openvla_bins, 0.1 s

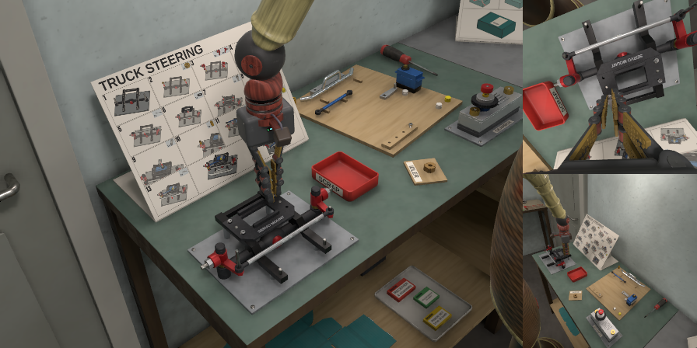R 19 26 1055, 8 79 61, -92 30 -27, 8. Base. Camera 1621, -7 -79 -61

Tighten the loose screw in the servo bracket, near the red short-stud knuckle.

128 128 128 128 129 129 25 128 128 128
